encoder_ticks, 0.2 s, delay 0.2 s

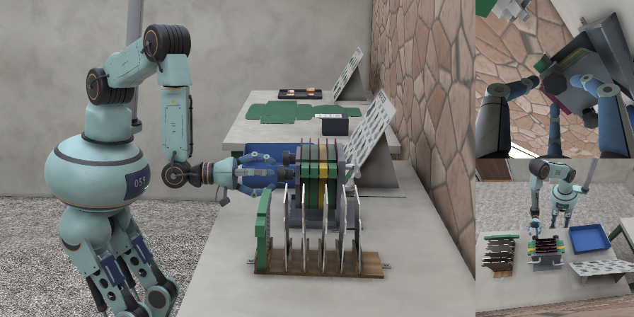R joints 31 54 115 -47 -90 -105, 560 -154 940, 96 28 1, -25 90 -36, 58, tips 0 -36 146, 32 19 147, -32 18 147. Torso joints 280. Base. Camera 1106 -1694 1429, -37 89 -26, 93 38 -1
2406,2658,3360,1514,1020,855,58,0,-36,146,32,19,147,-32,18,147,280,0,0,2048

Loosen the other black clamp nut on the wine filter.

2399,2651,3406,1516,995,1378,58,0,-37,146,32,19,147,-32,18,146,280,0,0,2048
